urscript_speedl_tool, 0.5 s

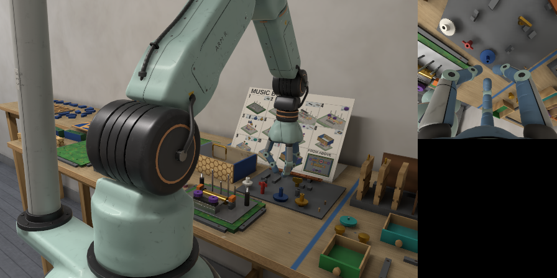R 217 365 864, 0 100 -1, 89 0 -45, 22, tips 0 -19 147, 17 10 147, -17 10 147. Base. Camera 466, 0 30 95, 100 -1 0

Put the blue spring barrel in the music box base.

speedl(in_tool([0.002, -0.001, 0.071, 0.00, 0.00, 0.02]), a=5)
rq_move(214)
set_thumb([0.000, -0.002, 0.000])
set_index([0.000, 0.000, 0.000])
set_middle([0.000, 0.000, 0.000])
set_base([0.000, 0.000, 0.000])
